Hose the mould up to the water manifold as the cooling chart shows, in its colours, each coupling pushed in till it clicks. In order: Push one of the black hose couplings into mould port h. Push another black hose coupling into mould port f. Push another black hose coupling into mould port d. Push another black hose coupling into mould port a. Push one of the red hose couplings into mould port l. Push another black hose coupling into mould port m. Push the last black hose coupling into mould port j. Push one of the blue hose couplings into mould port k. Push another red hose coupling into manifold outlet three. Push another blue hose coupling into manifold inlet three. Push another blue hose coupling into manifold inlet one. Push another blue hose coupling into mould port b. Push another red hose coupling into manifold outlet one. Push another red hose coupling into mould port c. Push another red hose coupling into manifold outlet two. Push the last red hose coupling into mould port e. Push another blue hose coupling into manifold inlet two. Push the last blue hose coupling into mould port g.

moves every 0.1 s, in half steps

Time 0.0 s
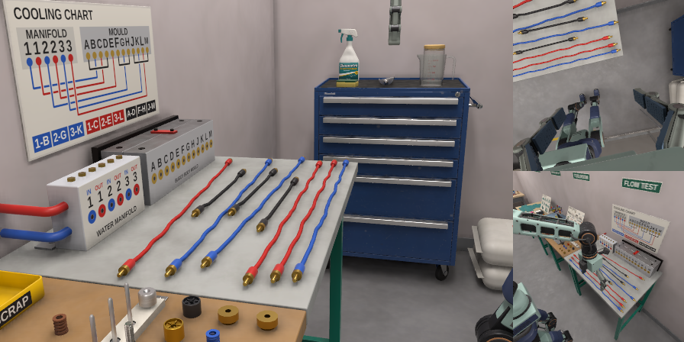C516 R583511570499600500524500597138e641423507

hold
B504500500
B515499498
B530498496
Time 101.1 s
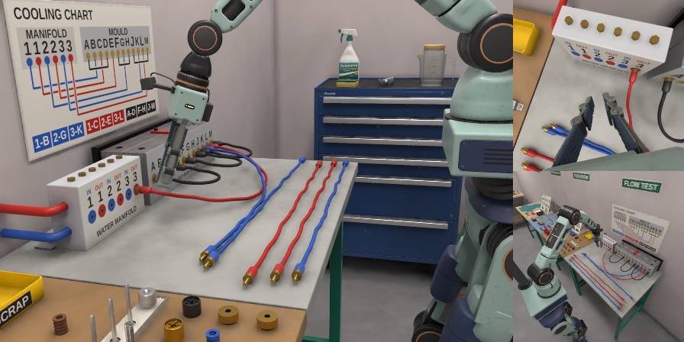C516 R452568493466594491473499596023e545451509

R547500428498448498500
R547502430498448498500
R547502430498448500500
R547504428498448500500
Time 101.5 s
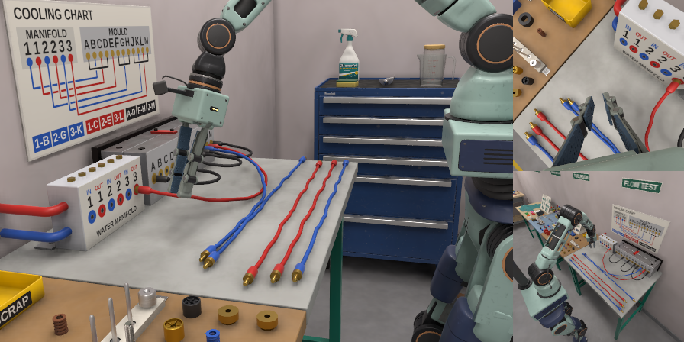C516 R464569475474594478434499575023e547449513

R547514432498450498500
R544524435498454498500
R536530446498460500500
R532532455498466500500e479528514
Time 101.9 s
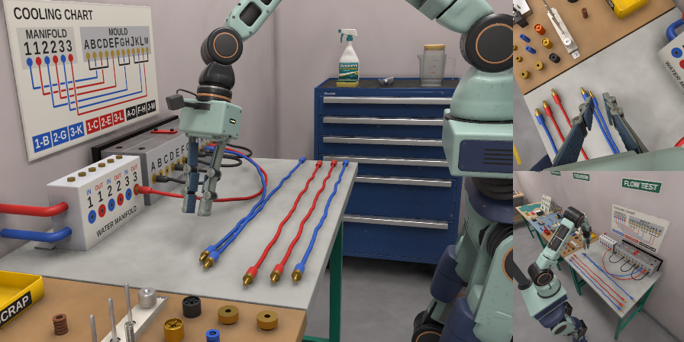C516 R473574462483594471413499549023e544453516

R523526468498476500500
R515518478500484500500
R508508489500492500500
hold
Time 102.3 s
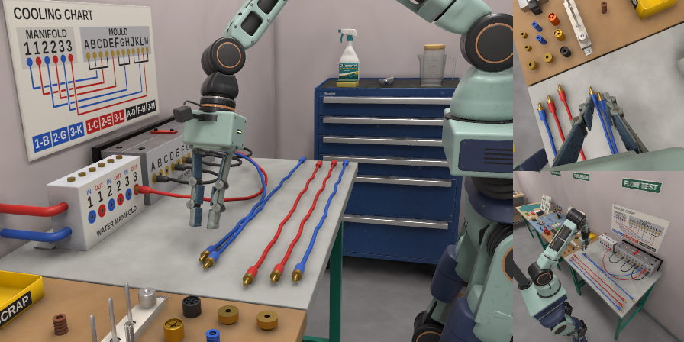C516 R476577458486594469408499539023e542456517

R500500500
hold
hold
R493510494500498500500
R484522487
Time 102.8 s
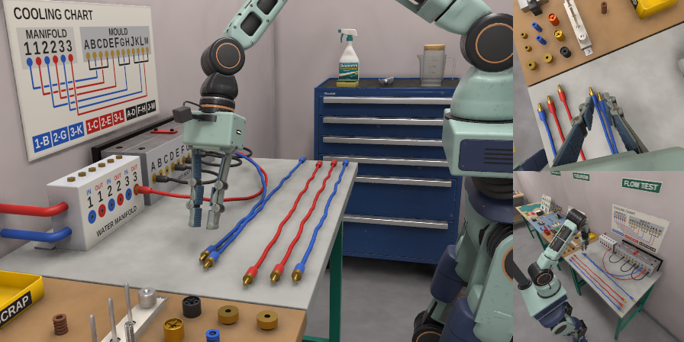C516 R475578457486594469408500539023e541457516

R474536478500496498500
R471544472500494500500
R478546479
R488542489
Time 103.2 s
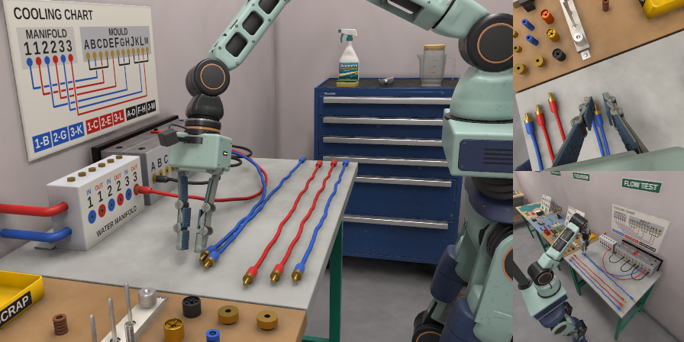C516 R470587452488594468407500536023e534466513

R495534495
R498526498
R500514500500500500500
hold
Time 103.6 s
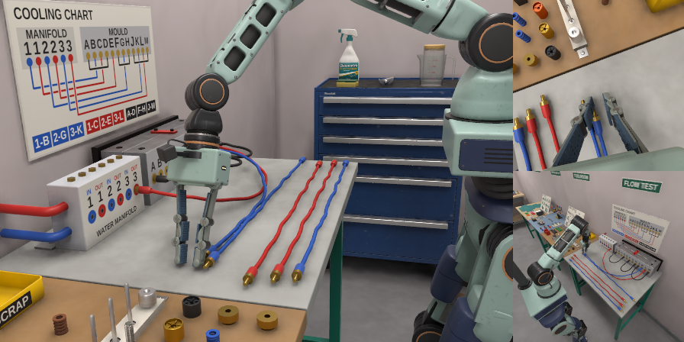C516 R469592451488594468407500536023e532470512

R500508502
hold
R500506502
R500504502
R500500502
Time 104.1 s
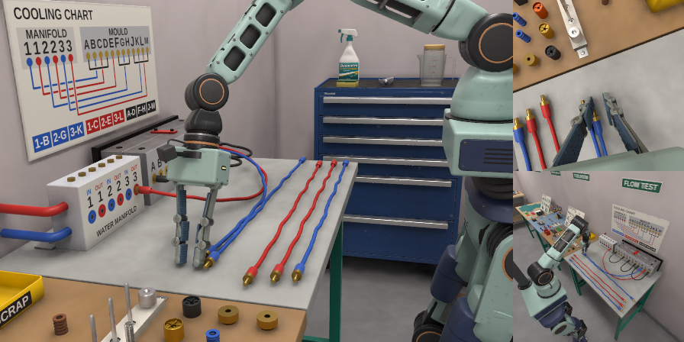C516 R469592451488594468407500536023e532470512

R506500499
R513500497
R520500494
R518500493
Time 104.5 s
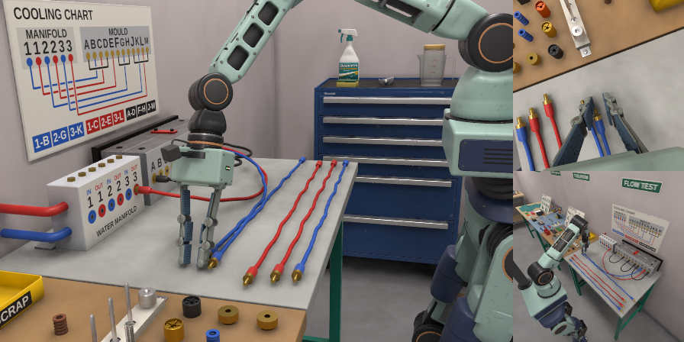C516 R471592451488594468407500536023e533468511

R509500496
R504500501
R505500513
R511500527
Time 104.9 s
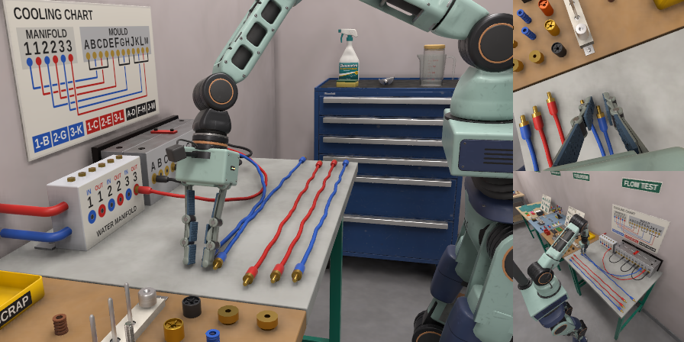C516 R473592451488594468407500536023e534467512

R513500537
R514500540
R514502533
R511504525
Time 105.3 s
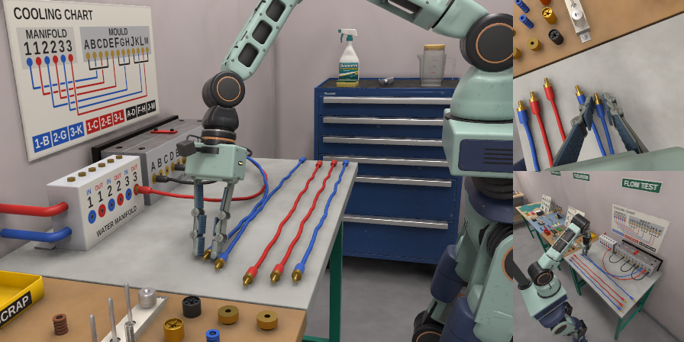C516 R476592459488594468407500536023e536465518

R505504513
hold
hold
hold
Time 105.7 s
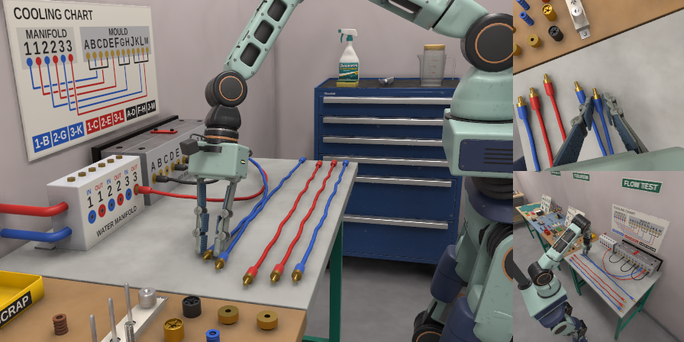C516 R477592461488594468407500536023e536465519

hold
R501504506
R502502509502500500490
R503502507500500500477
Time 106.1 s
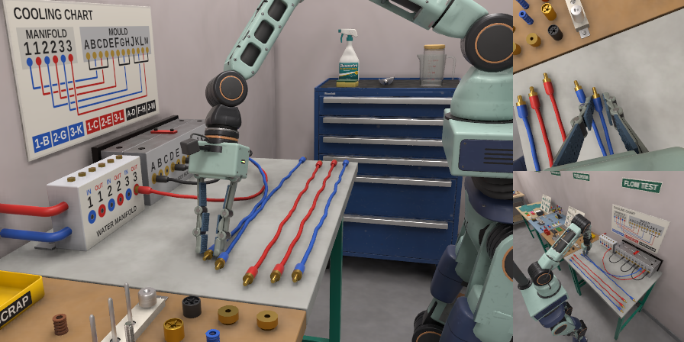C516 R477592462487594468407500536022e537465519

hold
hold
R500498500
R500486500502502500500
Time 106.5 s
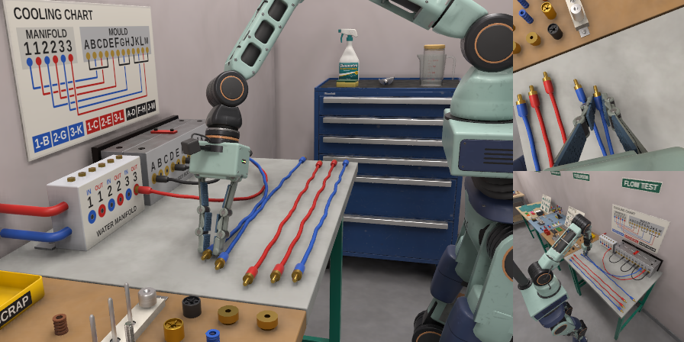C516 R477592462488594468407500536016e537465520

R498468500500506500500
R498444502500514498500
R493428507500520498500
R481426523500532500500
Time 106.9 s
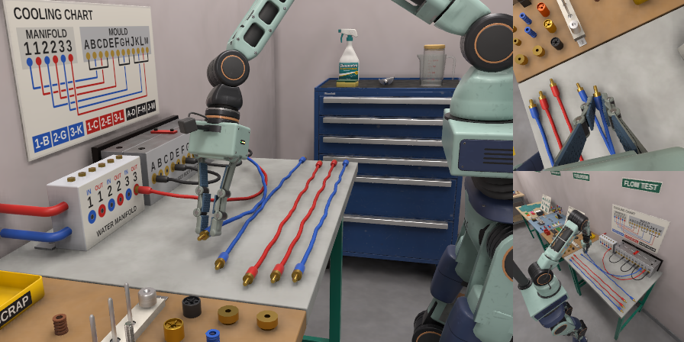C516 R476581463485594470411500545016e542456518

R468434538500546500500
R459452551500552500500
R454472556502554500500
R453486558502554500500
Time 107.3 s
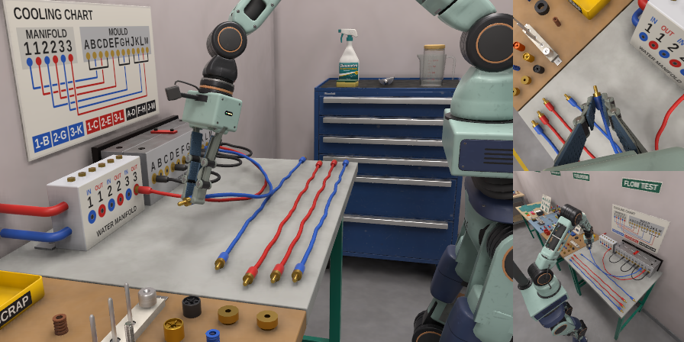C516 R468570473475594477434500575016e548448514

R453494558502554500500
R451498559502554500500
R451502559502554500500
R455504558502554500500
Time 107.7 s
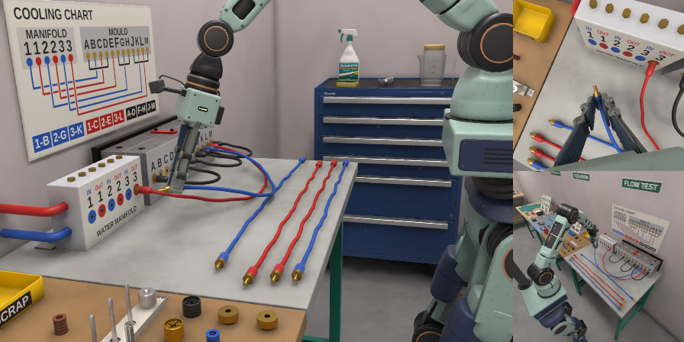C516 R457569486468594489469500595016e547449507

R455504558502556500500
R456504556502554500500
R454508554502550502500
R456524544502542502500
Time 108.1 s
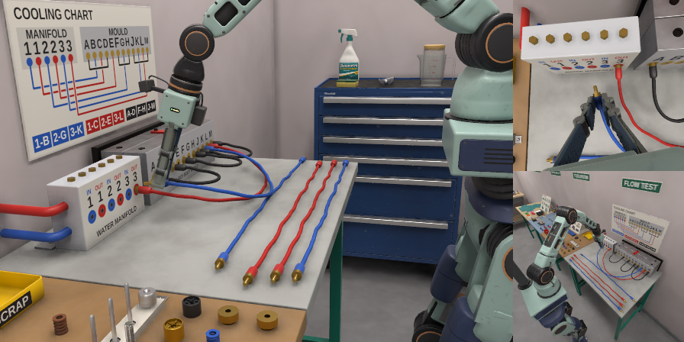C516 R447570499467594503510500600016e542454500

R459538532502534500500
R467538520502522500500
R478530510500512502500
R491516502500504502500
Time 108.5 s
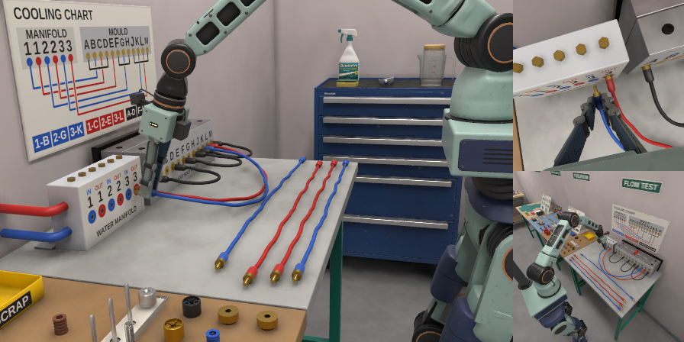C516 R440578504468594509528500596016e535464496

hold
hold
R500500500
hold
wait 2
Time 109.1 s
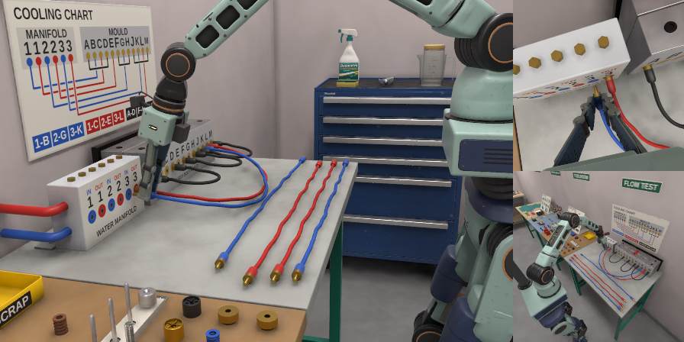C516 R440579504467594510528500596016e535464496

R493502503
R487502503502500502500
R485502503
R487500503
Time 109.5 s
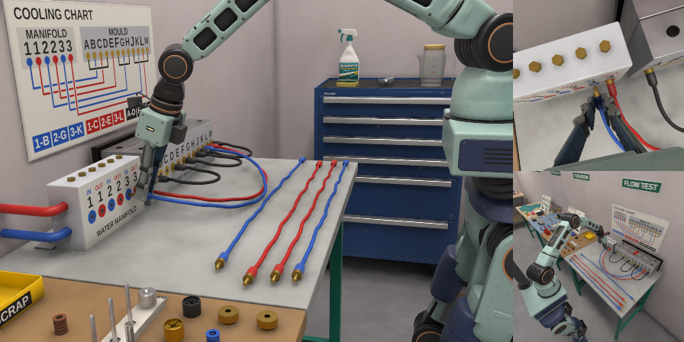C516 R438579504467594510528500596016e534466496

R487500503
R489500504
R491500502
hold
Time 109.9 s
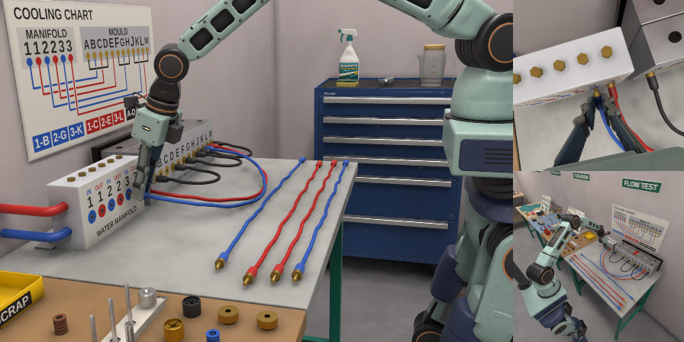C516 R436579505467594510528500596016e533468496

hold
R485498505
R476496507499500504500
R470496508
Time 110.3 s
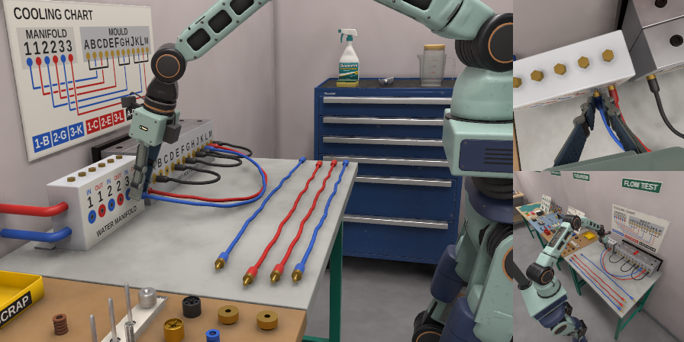C516 R435579505467594510528500596016e533469497

R470494508
R472494509503502507500
R481496504
R487496503501500506500
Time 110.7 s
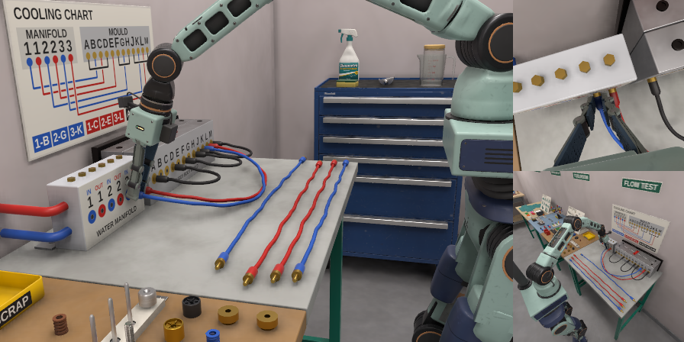C516 R433579505468594510529499596016e532471497

R496498501499500504500
R500500500
R504500499
hold
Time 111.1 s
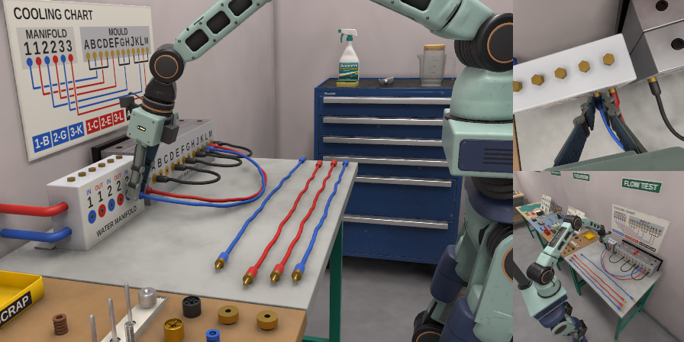C516 R433579505466594510528500596016e532469497

R504500499
hold
hold
R504500499500500498510
R504500499500500498507
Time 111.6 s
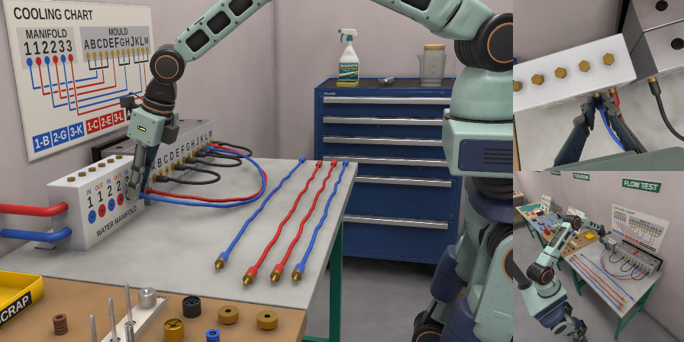C516 R434579505466594510528500596019e533469497

hold
hold
R502494500
R504480501500496500500
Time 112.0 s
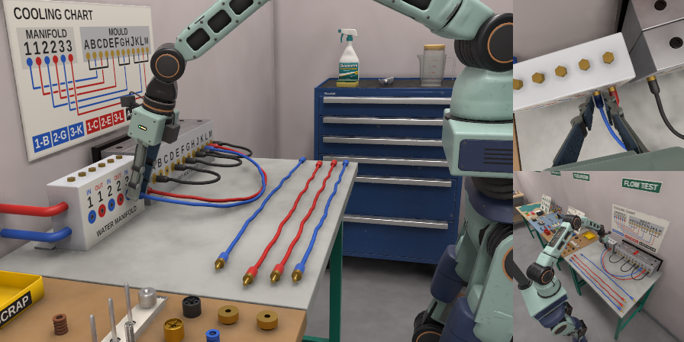C516 R434578505466594510528500596023e533469497

R509462494500490500500
R517450485500482500500
R531456470500470500500
R542474455498458498500
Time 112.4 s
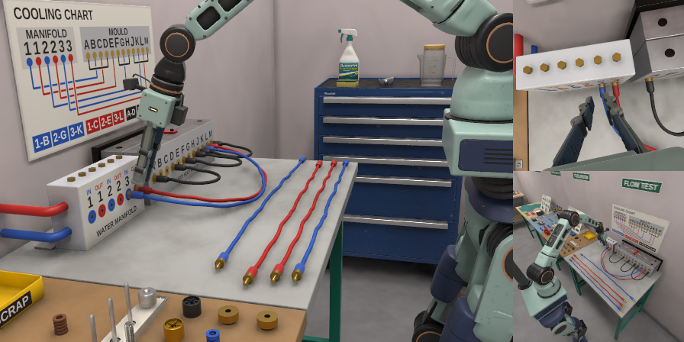C516 R439569500465593504510500599023e538460499

R548490446498452498500
R551498441498450500500
R552500437500448500500
R552500437500448498500
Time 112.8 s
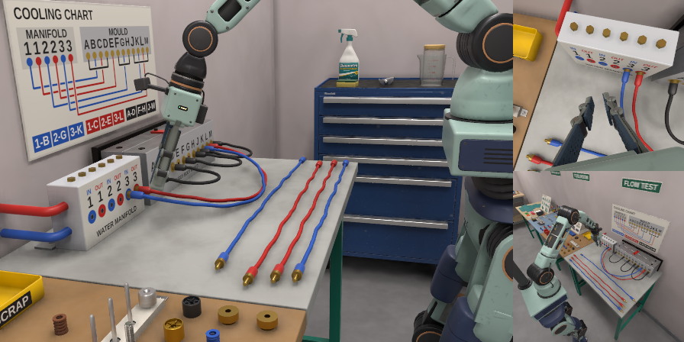C516 R451568487466594491471499596023e544452505

R551502439498448498500
R553502439498448498500
R555500440498448498500
R554500437498448498500
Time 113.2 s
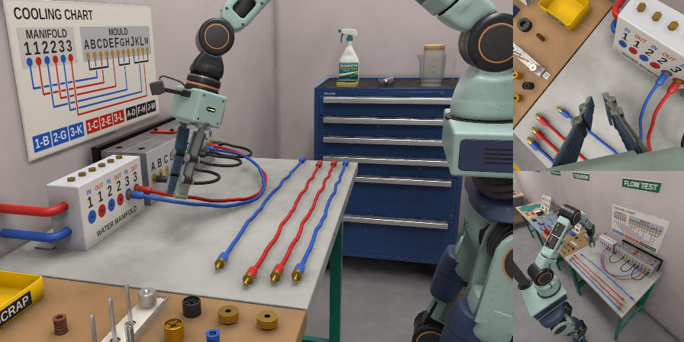C516 R463568474473594479436499577023e546449511

R551502439498446498500
R554504437498446498500
R553512439498448498500
R550522443500452500500
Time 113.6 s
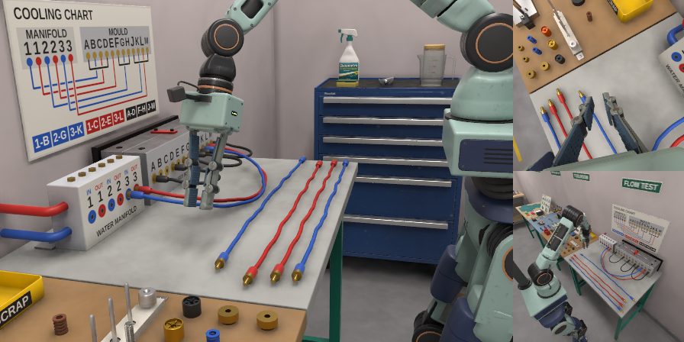C516 R474570460484594470411500546023e546451515

R545530448500456500500
R540530455498462498500
R530526465498472498500
R521520478500480500500
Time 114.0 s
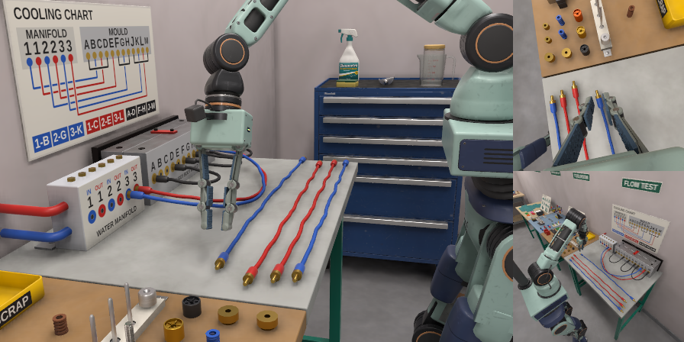C516 R482576451493594467402500521023e542456516

R513510486500488500500
R507504493
hold
hold
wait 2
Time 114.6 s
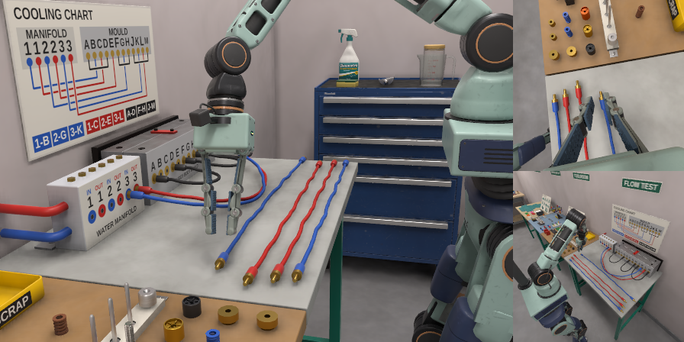C516 R483577450494594467402500518023e541457515

R499512504
R498524508500502500500
R499536514500504500500
R501544516500506500500
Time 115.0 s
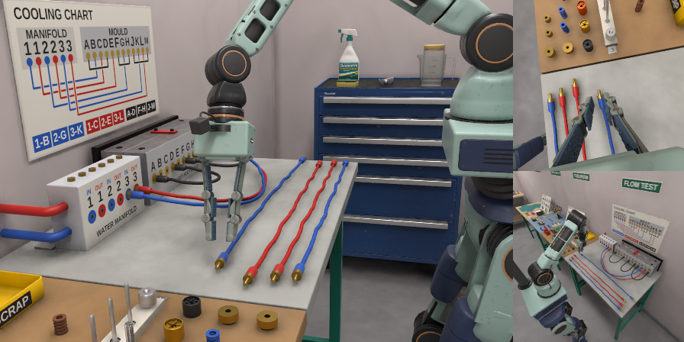C516 R483582452494594467402500519023e539459516

R500548512
R499542506500502500500
R502532502500502500500
R500522502
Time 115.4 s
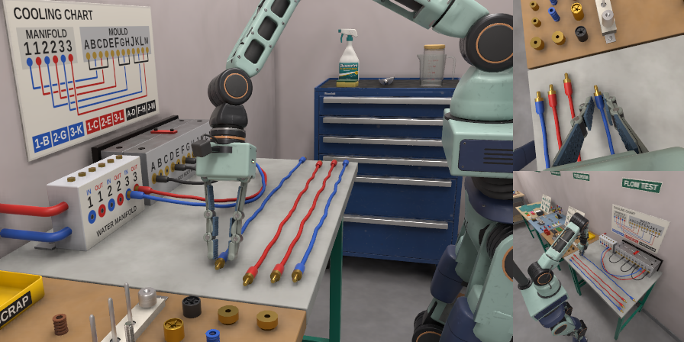C516 R483591453493594467402500522023e536464516

R502512502
R500506502
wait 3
R500504502
R500502502500500500490
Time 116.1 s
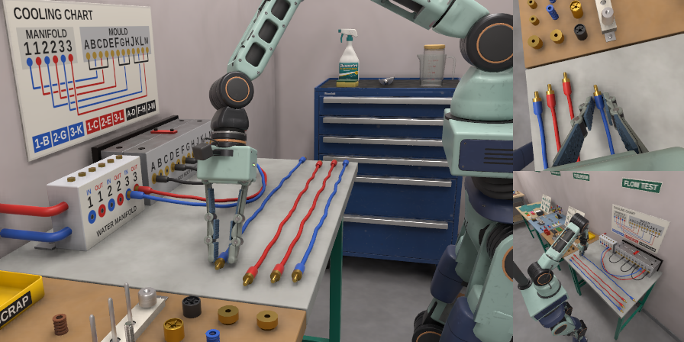C516 R483592453493594467402500522023e536464516

R500502502500500500490
R500502502500500500490
R500500500500500500483
hold
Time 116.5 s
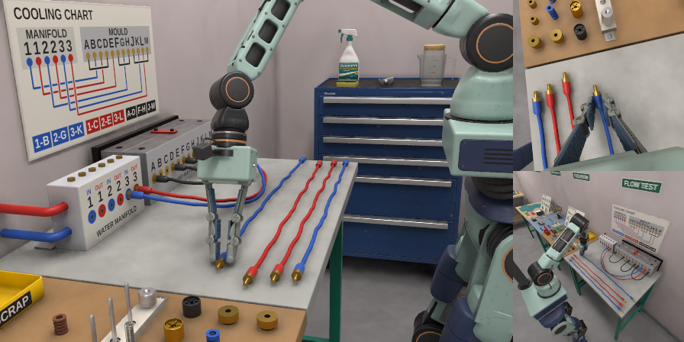C516 R483592454493594467402500522016e536464516

hold
R500498500
R500486500500504500500
R498470500500508500500
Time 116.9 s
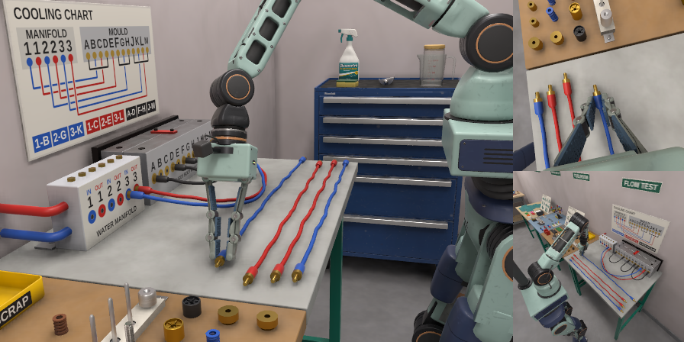C516 R483590454492594467403500524016e537463516

R498448500500512500500
R494432501500518500500
R478428508500532498500
R461436512500544498500
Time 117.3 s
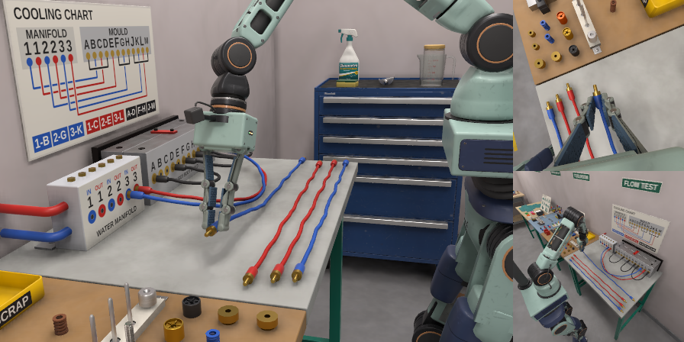C516 R480576455486594469409500543016e543453514

R448454516502548500500
R441470519502550500500
R439482518500552500500
R439490520502554500500
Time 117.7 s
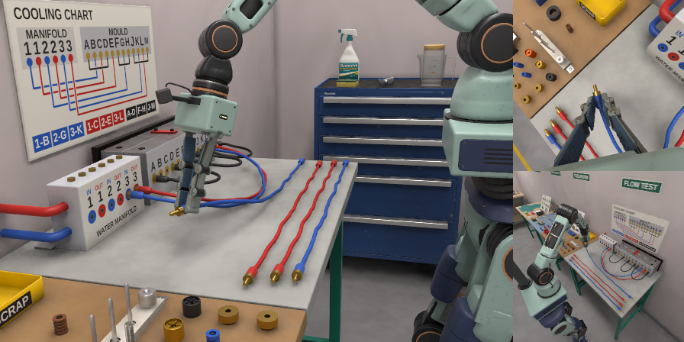C516 R467569459476594477433501574016e546449506

R439496520502554502500
R441500519502552502500
R441502521502552500500
R441504521502552500500
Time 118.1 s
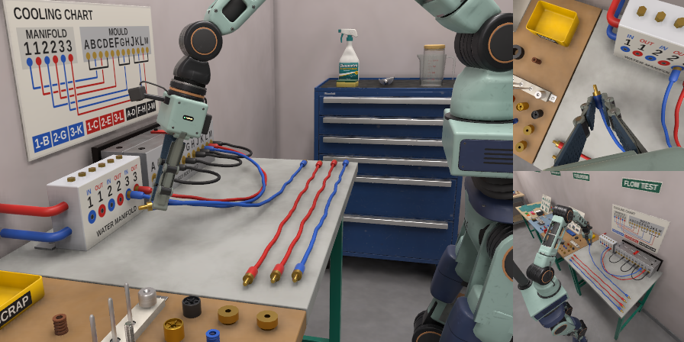C516 R454569463469594489467501594016e544452494

R439502520502554502500
R441502521502552502500
R443506521502550500500
R443512521502548500500
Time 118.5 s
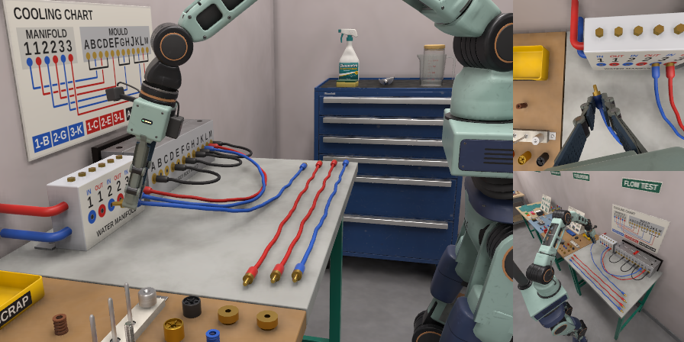C516 R440570468468595502506500600016e539461483

R447526518502542502500
R454538515502532502500
R467538510500520502500
R478530506500510502500
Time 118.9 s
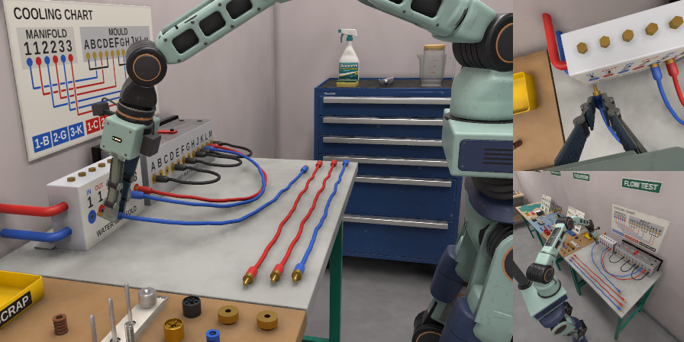C516 R431578470468594509527500596016e533476478

R491514504500504502500
R498504502
hold
hold
hold
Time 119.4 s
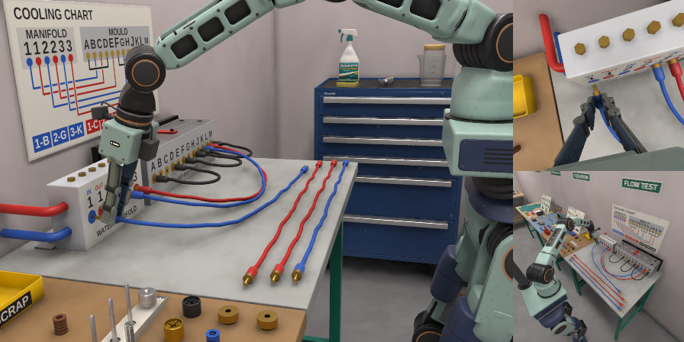C516 R431579471468594509528500596016e532478478

R495500503500502498500
R491500504
R487500503500502500500
R487500503
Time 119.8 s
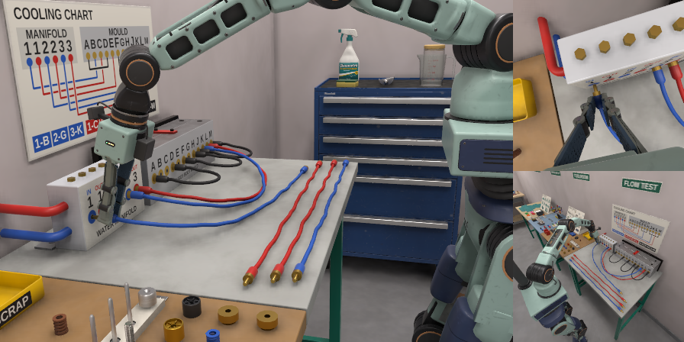C516 R429579471468594510529500596016e531480479

R487500503
R489500504
R491502504
hold
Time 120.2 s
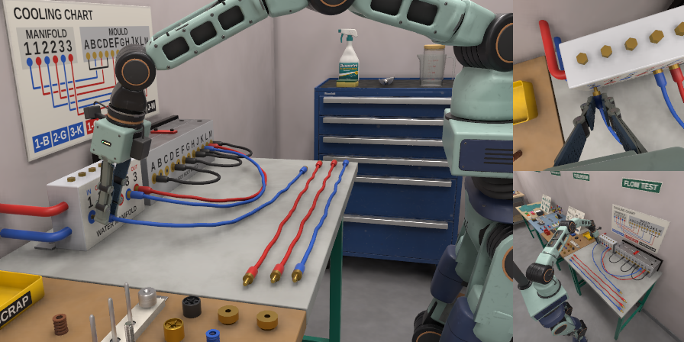C516 R427579472469595509529500596016e530483479

hold
hold
R485498505
R476496507502500502500
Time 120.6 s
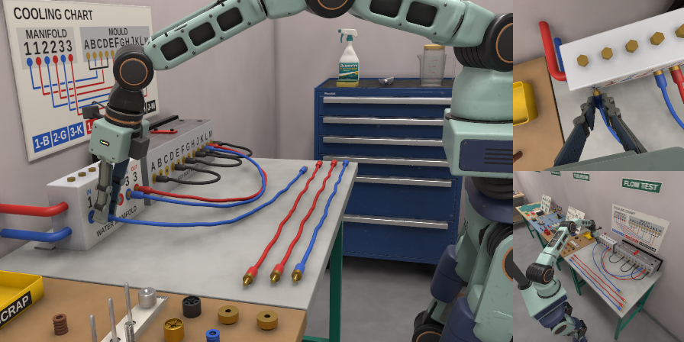C516 R426579472469595510529500596016e530484480

R472496509501500504500
R472494509
R472494509
hold
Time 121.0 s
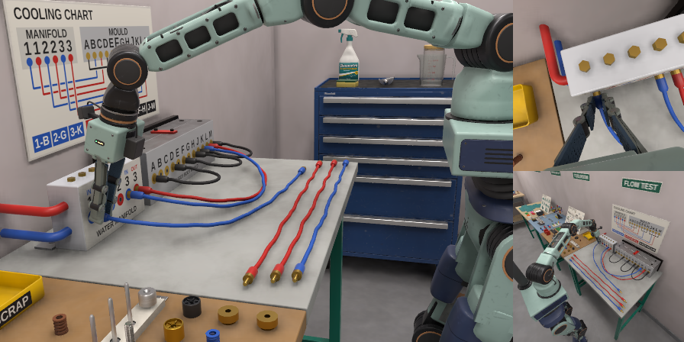C516 R425579472470595510529499596016e528488480

R487496503
R493498503499500504500
R500500500
R502500500
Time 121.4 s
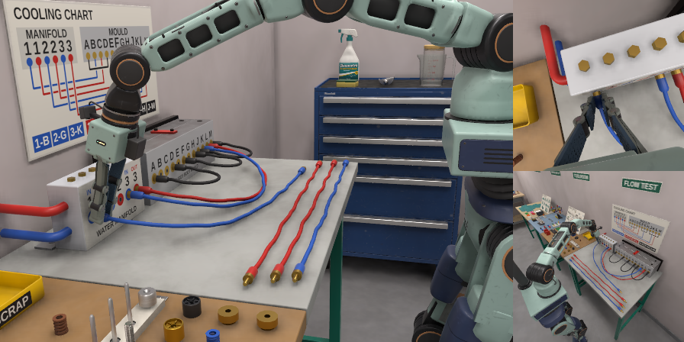C516 R425579472468594509529500596016e529486480

R504500501
hold
hold
hold
hold
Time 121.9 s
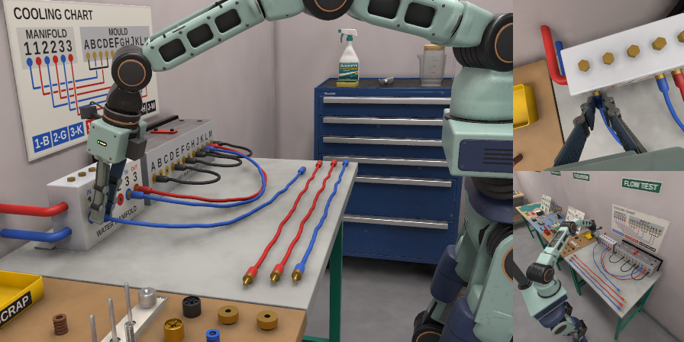C516 R425579472468594509529500596016e529485480

R504500499500500498510
R504500499500500498507
hold
hold
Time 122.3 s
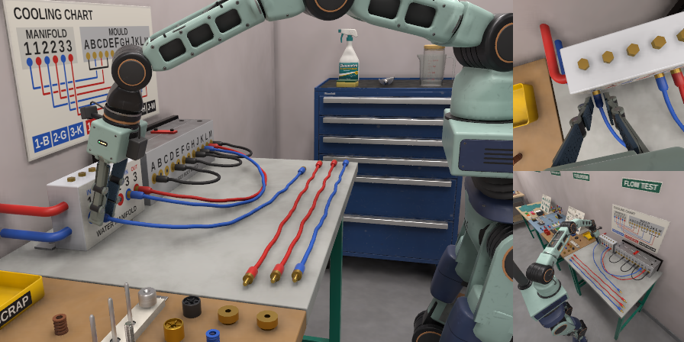C516 R425579472468594509528500596026e529485480

R500494500500502500500
R502482498500504500500
R509466504500508500500
R523452515500514500500
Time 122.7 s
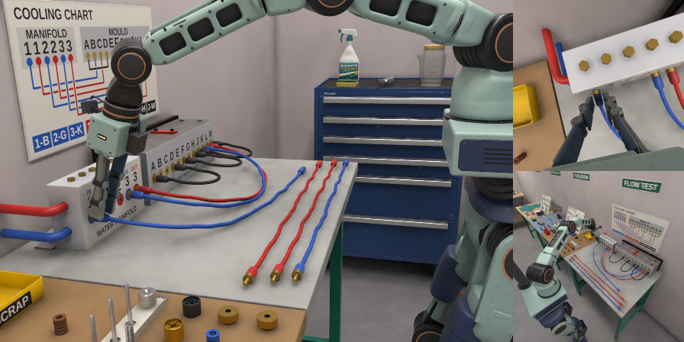C516 R426575472469594510532500595023e530482480

R540452535500522500500
R559468561500530500500
R573488584502536498500
R581496594502538498500
